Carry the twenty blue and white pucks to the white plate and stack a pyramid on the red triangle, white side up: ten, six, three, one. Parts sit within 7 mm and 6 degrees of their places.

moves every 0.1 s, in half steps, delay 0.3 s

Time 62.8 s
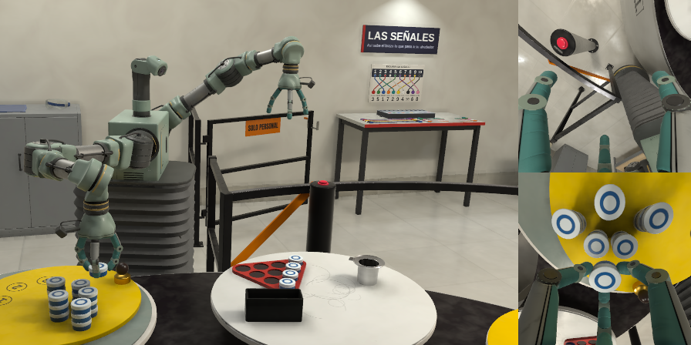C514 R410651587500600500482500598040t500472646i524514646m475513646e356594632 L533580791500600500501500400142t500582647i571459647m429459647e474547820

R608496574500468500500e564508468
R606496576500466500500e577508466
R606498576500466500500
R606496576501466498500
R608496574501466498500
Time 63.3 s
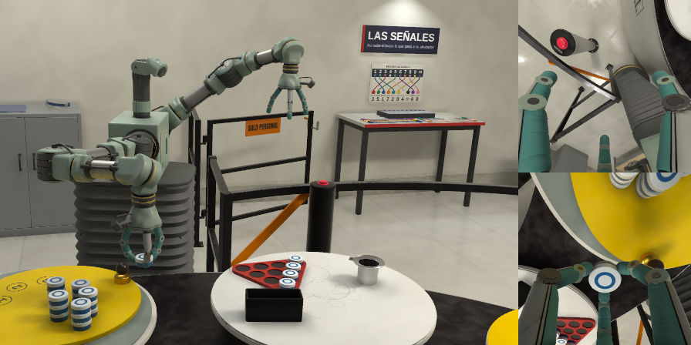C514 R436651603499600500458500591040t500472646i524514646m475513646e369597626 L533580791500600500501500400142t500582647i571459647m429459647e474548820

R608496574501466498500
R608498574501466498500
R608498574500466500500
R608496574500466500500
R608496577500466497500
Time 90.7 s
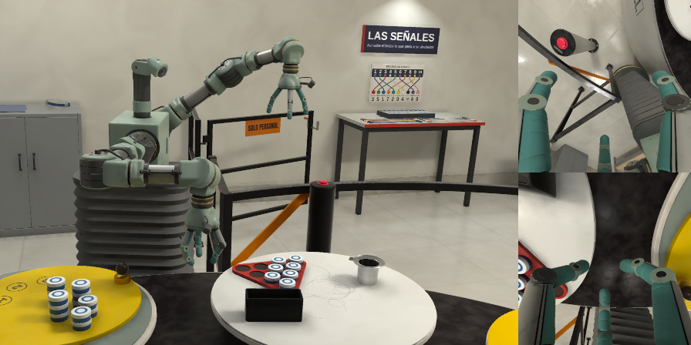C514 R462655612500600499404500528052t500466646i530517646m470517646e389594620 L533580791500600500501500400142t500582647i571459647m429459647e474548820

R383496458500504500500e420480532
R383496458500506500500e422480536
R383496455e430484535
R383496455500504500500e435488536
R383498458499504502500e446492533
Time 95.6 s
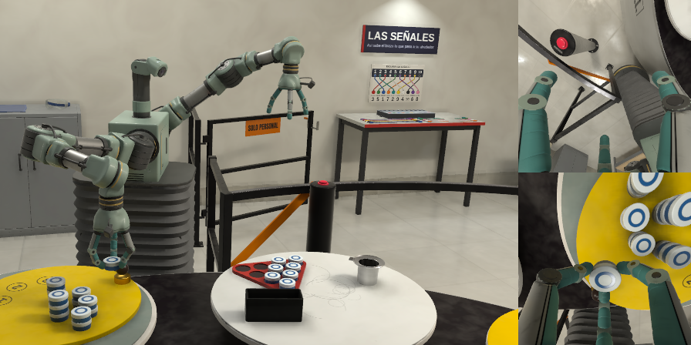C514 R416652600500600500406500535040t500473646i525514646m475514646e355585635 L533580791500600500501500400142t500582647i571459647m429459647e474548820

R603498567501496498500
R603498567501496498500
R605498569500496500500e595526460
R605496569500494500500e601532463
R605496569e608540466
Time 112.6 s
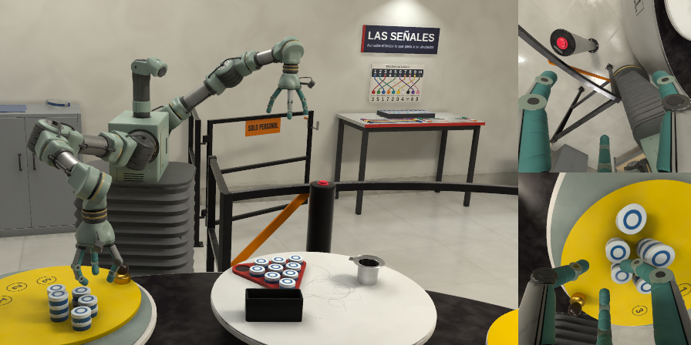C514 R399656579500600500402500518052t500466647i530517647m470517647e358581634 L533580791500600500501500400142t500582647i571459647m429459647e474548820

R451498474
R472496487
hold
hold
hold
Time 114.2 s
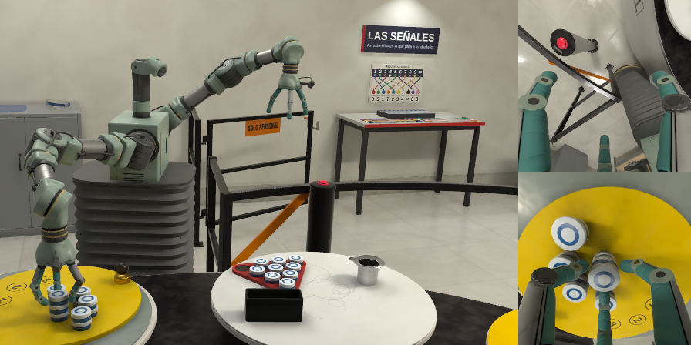C514 R384664569500600500402500517052t500466647i530517647m470517647e358586633 L533580791500600500501500400142t500582647i571459647m429459647e474548820

R499498502t500506498i493496498m507496498
Rt500505500i496498500m501500500
Rt500503501i500500501m499501501
Rt500501499i497498499m503498499
Rt500504497i491494496m510494496
Rt500508496i486492494m515491494
R499490502t500509497i488493495m513493495e500504500
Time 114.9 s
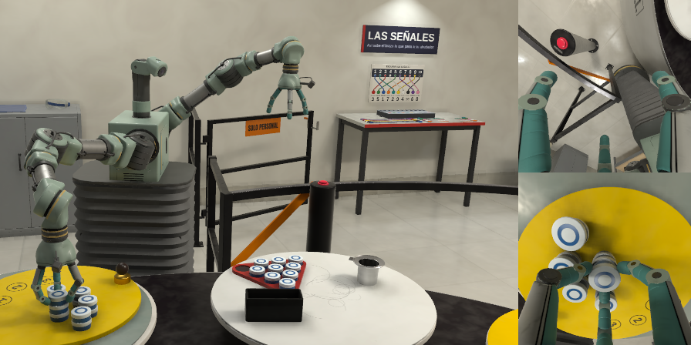C514 R384664569500600500402500517043t500471647i525515647m474516647e358586633 L533580791500600500501500400142t500582647i571459647m429459647e474548820

R500476503
R511464512m511494496
R531458529
R556460548
R580470563
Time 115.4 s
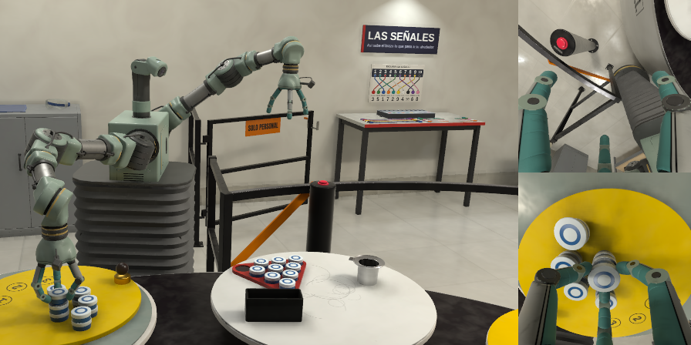C514 R384661570500600500402500517040t500471646i524513646m476514645e358585633 L533580791500600500501500400142t500582647i571459647m429459647e474548820

R595482574e502484504
R601492579
R603496580
R601496582
R600496580
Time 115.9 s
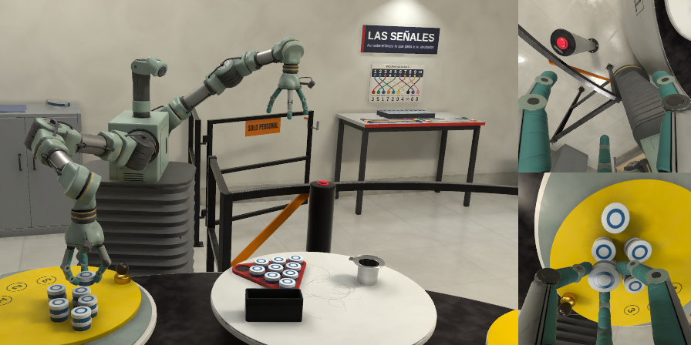C514 R403656583500600499402500517040t500471646i524513646m476514646e357579635 L533580791500600500501500400142t500582647i571459647m429459647e474548820

R600496580501502498500e539510476
R601496579e545516472
R603496580e553520469
R601498579
R601498579
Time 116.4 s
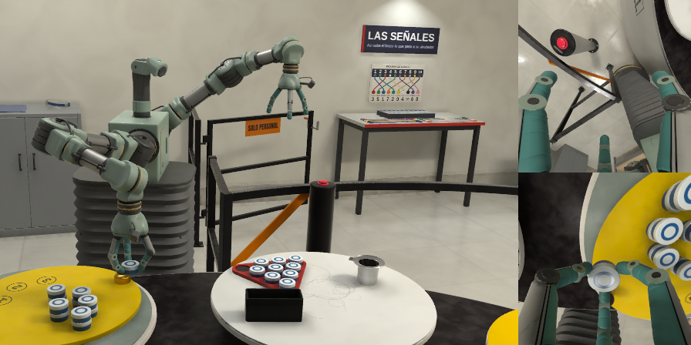C514 R427655602500600500402500518040t500471646i524513646m476514646e365580631 L533580791500600500501500400142t500582647i571459647m429459647e474548820

R603498580
R601496582
R600496580
R600496580500502497500e600560470
R601498579
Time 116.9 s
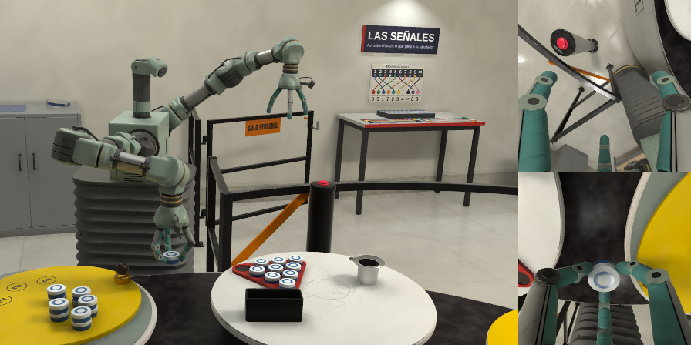C514 R451656620500600500402500518040t500471646i524513646m476514646e381584624 L533580791500600500501500400142t500582647i571459647m429459647e474548820

R603496580
R601500579
R600502580
R597510578500500500500m511493496
R592518574
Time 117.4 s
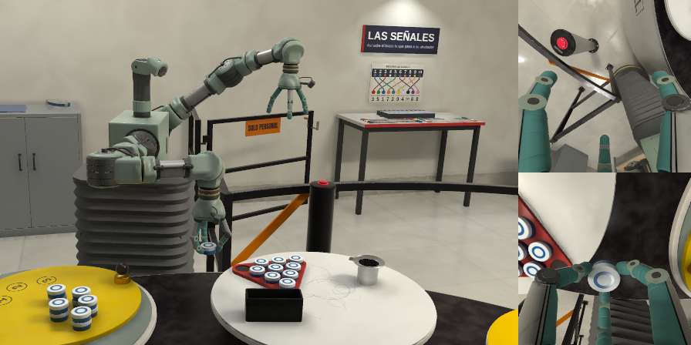C514 R475656638501600500402501519040t500471646i524513646m476514646e407600619 L533580791500600500501500400142t500582647i571459647m429459647e474547820

R573530560
R547542540
R523546522
R506540508
R500524503
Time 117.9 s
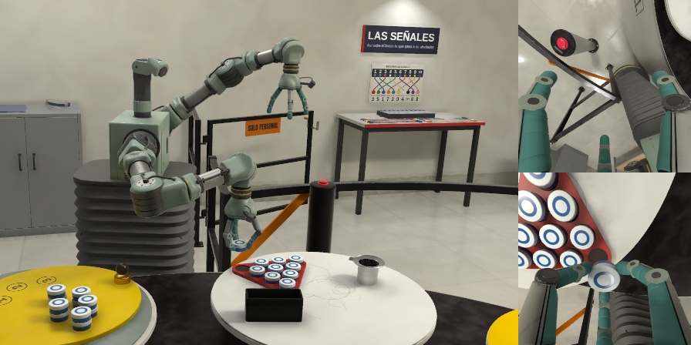C514 R495661653500600500402500519040t500471646i524513646m475514646e432617624 L533580791500600500501500400142t500582647i571459647m429459647e474547820

R499510502
hold
R497498503500502500500
hold
hold
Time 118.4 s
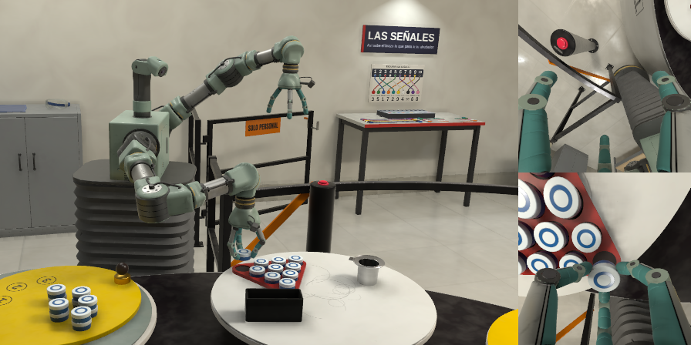C514 R496668654500600500402500519040t500471646i524513646m475514646e432620624 L533580791500600500501500400142t500582647i571459647m429459647e474547820

R497496500
hold
hold
R497496500
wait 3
R497512503
R497526503
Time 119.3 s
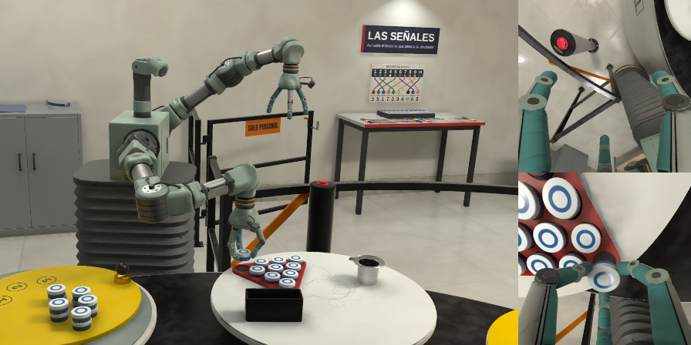C514 R496668653500600500402500520040t500471646i524513646m475514646e432620624 L533580791500600500501500400142t500582647i571459647m429459647e474547820

R497534503
R497532503
R499524502
R499518502
R497510500
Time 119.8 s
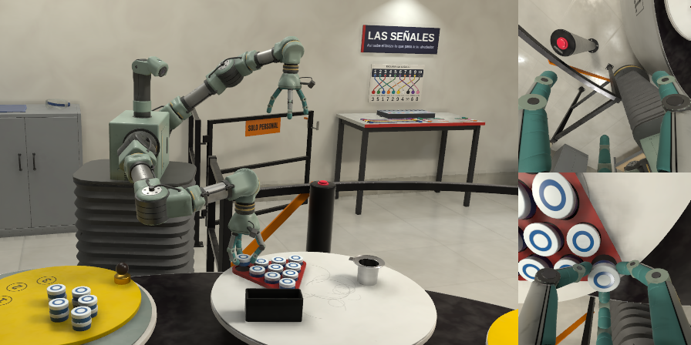C514 R496673653500600500402500520040t500471646i524513646m475514646e432622624 L533580791500600500501500400142t500582647i571459647m429459647e474547820

R496506502t500507498i491495497m508494497
Rt500502499i497498499m503498499
R497498503t500499500i501500500m499500500
Rt500498500i502501500m498501500
hold
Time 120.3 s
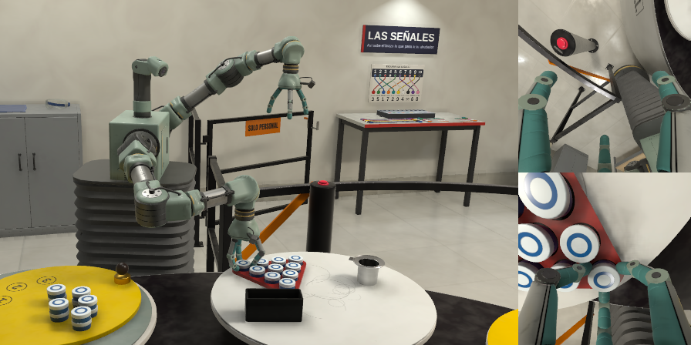C514 R496677653500600500402500520042t500470646i525514646m475514646e431623625 L533580791500600500501500400142t500582647i571459647m429459647e474547820

Rm499501500
R499496502
R499484502
R497468500
R493440496500502500500t500501500
R487418491500506500500
R470412474500512500500t500499500i501501500m499501500
R450420457500516500500t500497501i503502501m497502501
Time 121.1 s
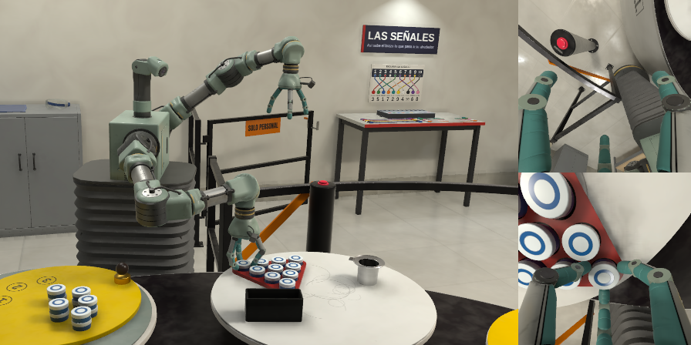C514 R496673653500600500402500520045t500469646i526514646m473515646e431621624 L533580791500600500501500400142t500582647i571459647m429459647e474547820

R430442437500520500500
R418462424500522500500i503502501
R411480416500524500500t500499500
R410490415500524500500t500499500
R410496415500526500500
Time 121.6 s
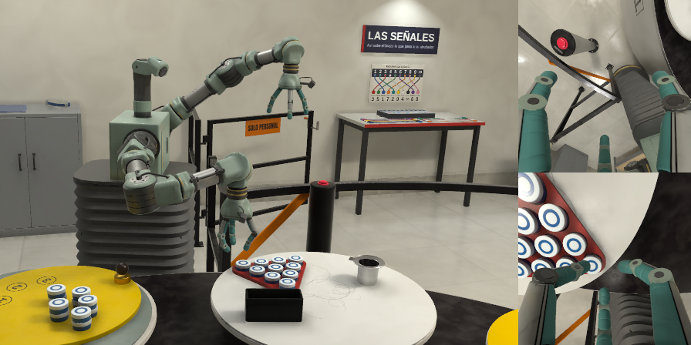C514 R486657644500600500405501531050t500467647i528516646m471516646e417608620 L533580791500600500501500400142t500582647i571459647m429459647e474547820

R410496415500528500500e406430511
R410496415500528500500e416450515
R410496415500530500500e422460517
R410498415500530500500
R410498415500530500500
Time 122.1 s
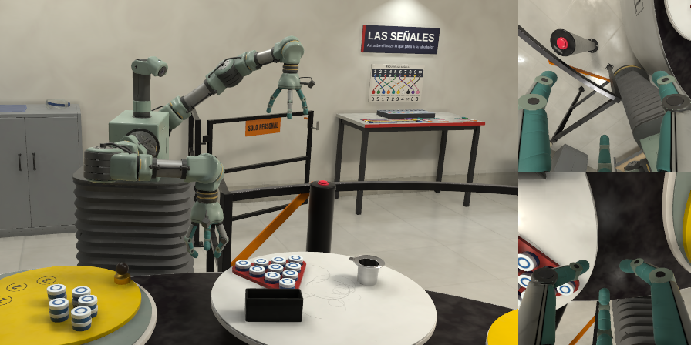C514 R465656624500600500414500550052t500466647i530517647m470517647e393589621 L533580791500600500501500400142t500582647i571459647m429459647e474548820

R408498416499530502500
R408496416499530502500
R410496415499528502500
R410498415500528500500e470498511
R410500415498528499500e475504508
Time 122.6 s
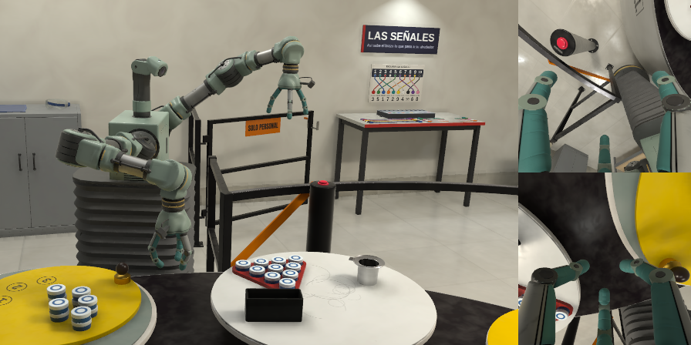C514 R445656603500600500428500570052t500466647i530517647m470517647e378582625 L533580791500600500501500400142t500582647i571459647m429459647e474547820

R410502415498528499500e480510504
R410504415499526502500e492510501
R411508416499524502500
R411512416499522502500
R416514420497520500500
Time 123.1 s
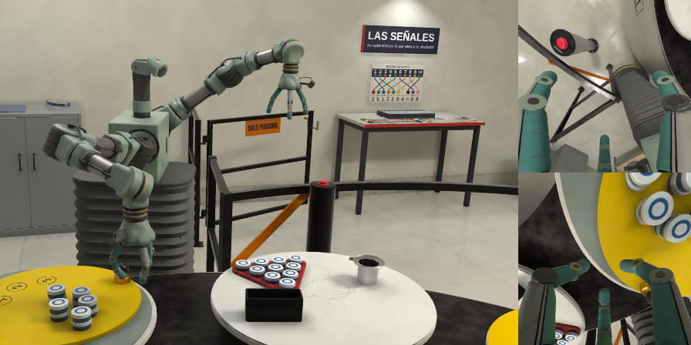C514 R424656583501600500446500584052t500466647i530517647m470517647e371582628 L533580791500600500501500400142t500582647i571459647m429459647e474548820

R425514431499516502500
R436512442499514502500
R454508461
R471504475498506499500
R485500490
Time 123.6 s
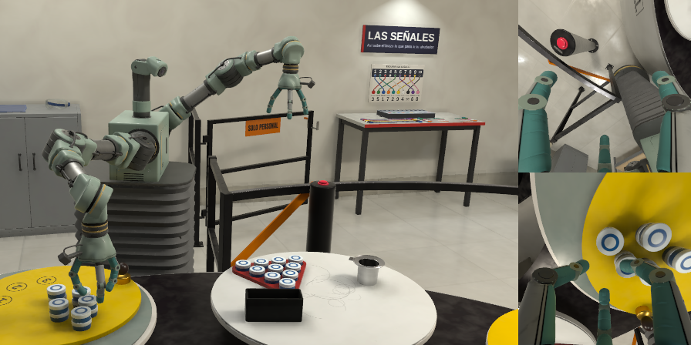C514 R405660564500600501460500592052t500466647i530517647m470517647e374587625 L533580791500600500501500400142t500582647i571459647m429459647e474548820

hold
R496496502499500502500
hold
hold
hold
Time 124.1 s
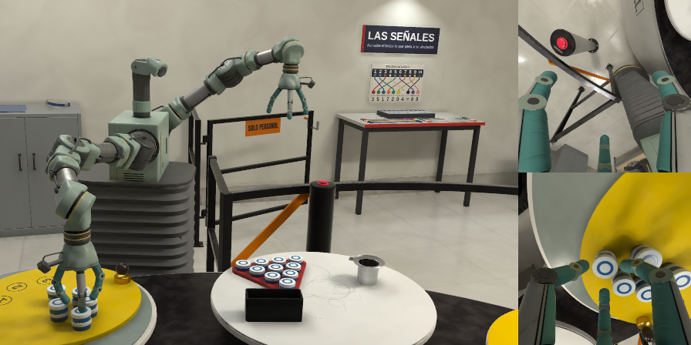C514 R400661559501600500463500593052t500466647i530517647m470517647e375589625 L533580791500600500501500400142t500582647i571459647m429459647e474548820

hold
hold
R499498504
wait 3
R497512503
R497528503
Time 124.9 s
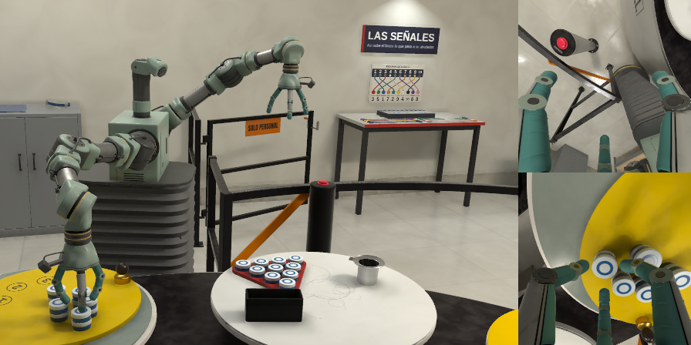C514 R400661560500600500463500593052t500466647i530517647m470517647e375588625 L533580791500600500501500400142t500582647i571459647m429459647e474548820

R497538503
R499532502
R499522502
R499512504
hold
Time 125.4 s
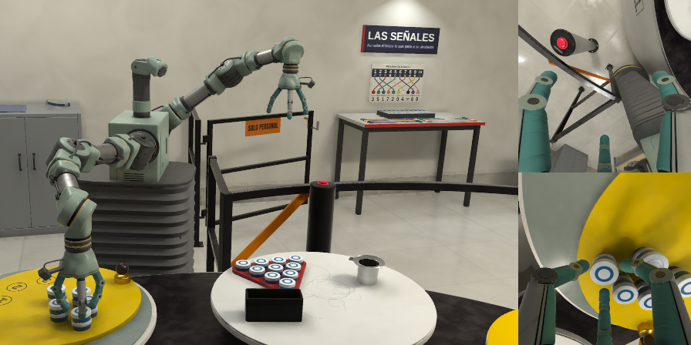C514 R400668560500600500463500593052t500466647i530517647m470517647e375591624 L533580791500600500501500400142t500582647i571459647m429459647e474548820

R497498503
hold
Rt500504500i496498500m504498500
Rt500509500i493496500m507496500
Rt500504499i494497499m505497499
Rt500503500i497499500m502499500
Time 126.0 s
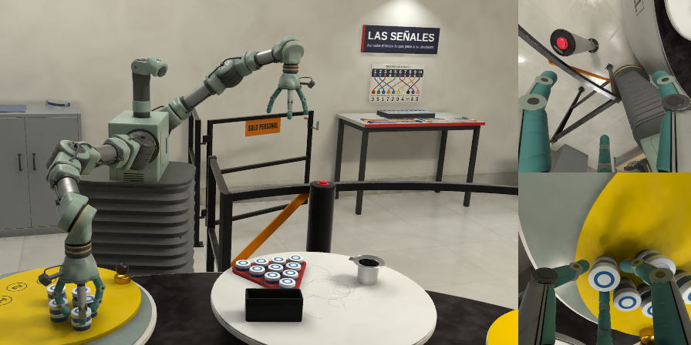C514 R400669560500600500463500593051t500467647i529517647m471516647e376592624 L533580791500600500501500400142t500582647i571459647m429459647e474548820

Rt500503498i495498498m505498498
Rt500508497i490495496m510495496
Rt500512496i485491494m515492494
hold
R497494503
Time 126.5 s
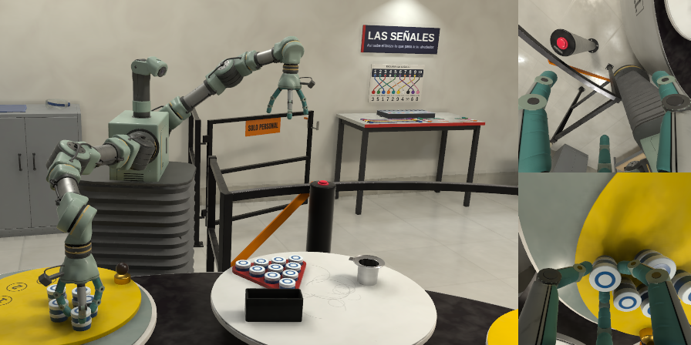C514 R400669560500600500463500593041t500472646i525515646m475514646e376592624 L533580791500600500501500400142t500582647i571459647m429459647e474548820

R497484503
R499468504e499494502
R505448507
R514436515
R538440533
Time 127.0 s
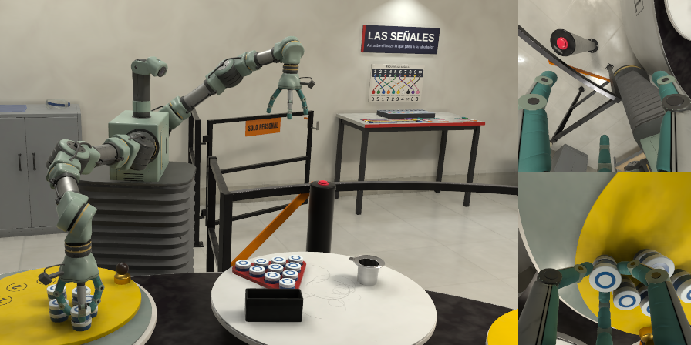C514 R400667560500600500463500593040t500473646i525514646m475514646e375591624 L533580791500600500501500400142t500582647i571459647m429459647e474548820

R562454553
R585470570
R595482576e503486503
R601492579
R601496582
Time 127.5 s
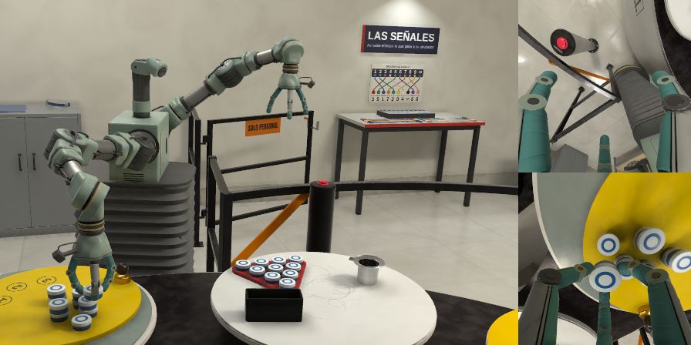C514 R411656568500600500463500593040t500473646i525514646m475514646e373583627 L533580791500600500501500400142t500582647i571459647m429459647e474548820

R600498580501500498500
R600496580
R600496580e544516482
R598496582e548522481
R601498582e558530479
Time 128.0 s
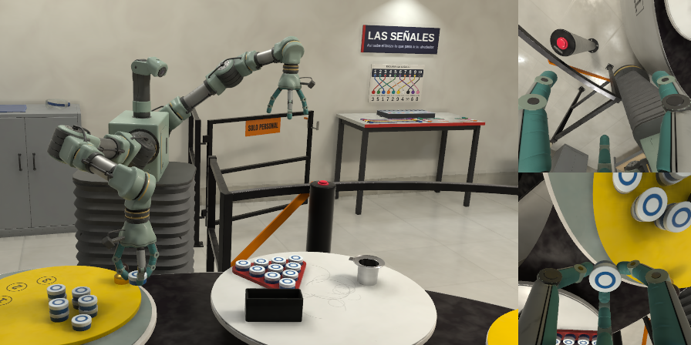C514 R435655586500600500463500593040t500473646i525514646m475514646e377582625 L533580791500600500501500400142t500582647i571459647m429459647e474548820

R600498580
R600498580
R600496580
R598496582
R600496580
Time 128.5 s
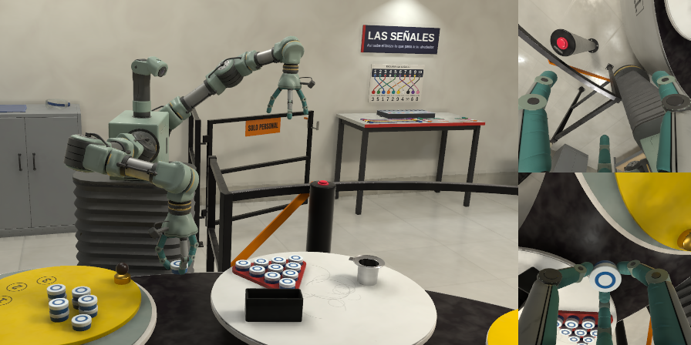C514 R458655604500600500463500593040t500473646i525514646m475514646e390588621 L533580791500600500501500400142t500582647i571459647m429459647e474548820

R600496580
R600498580
R600500580
R600500580e625578526
R600500583e622546533
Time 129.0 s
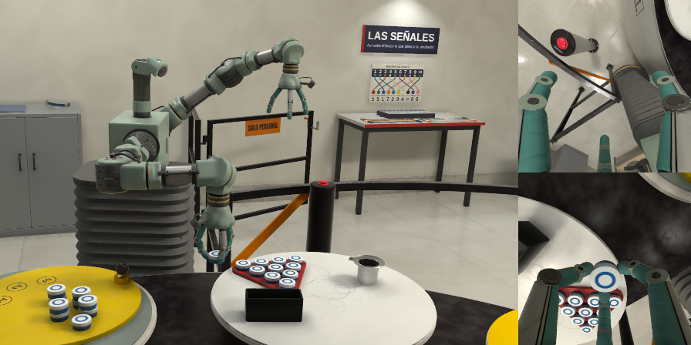C514 R482655623500600500463500593040t500473646i525514646m475514646e412604619 L533580791500600500501500400142t500582647i571459647m429459647e474548820

R600500583e619520539
R598504582e611506543
R598508579e609498548
R597512578e603500554
R595516576e601498560
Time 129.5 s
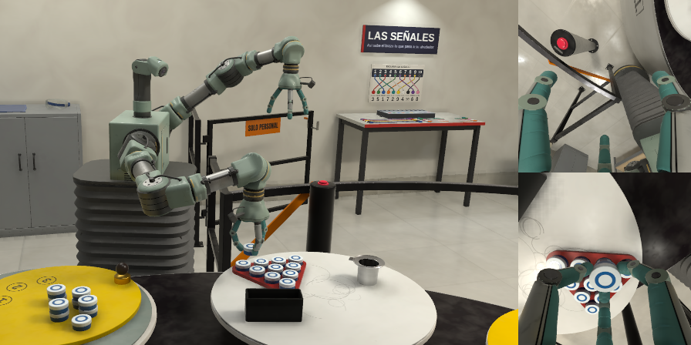C514 R506657641500600500463500593040t500473646i525514646m475514646e439615626 L533580791500600500501500400142t500582647i571459647m429459647e474547820

R583516569e585498557
R570514557e572502554
R547510540
R529506528
R512502513
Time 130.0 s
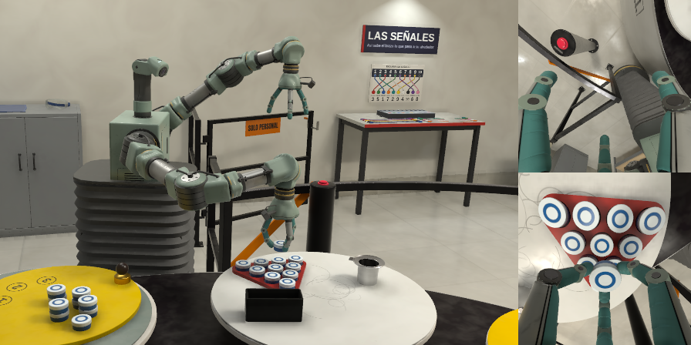C514 R527661657500600500463500593040t500473646i525514646m475514646e460614638 L533580791500600500501500400142t500582647i571459647m429459647e474547820

hold
hold
hold
R497514500
R498532499
R498542499
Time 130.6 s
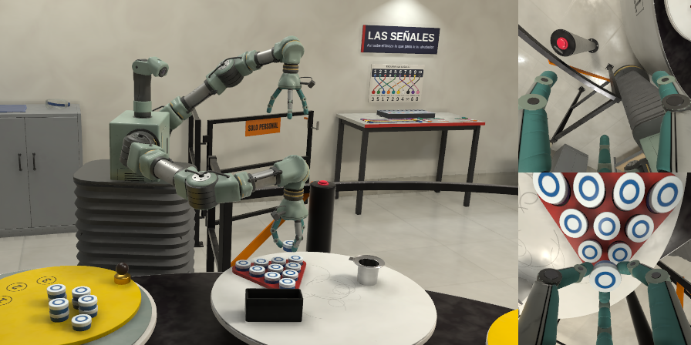C514 R532662661500600500463500593040t500473646i525514646m475514646e464615642 L533580791500600500501500400142t500582647i571459647m429459647e474547820

R500536500
R499524502
R497514503t500508498i490493496m511495497
Rt500503499i496498499m504498499
Rt500499500i501500500m499500500
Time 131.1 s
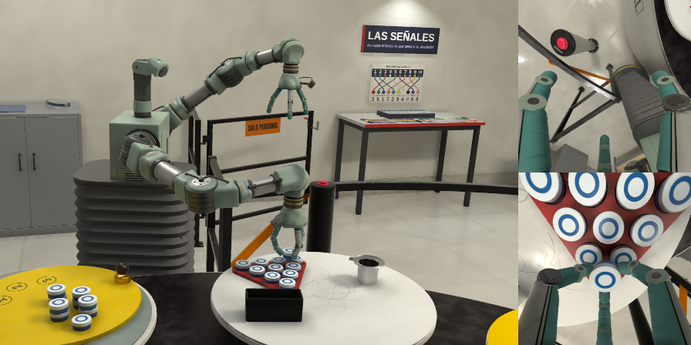C514 R532670660500600500463500593040t500473646i525514646m475514646e464619642 L533580791500600500501500400142t500582647i571459647m429459647e474547820

Rt500498500i502501500m498501500
Rt500497500i502502500m497502500
hold
Ri501501500m499501500
Rt500499500
R497494500t500499500i501500500
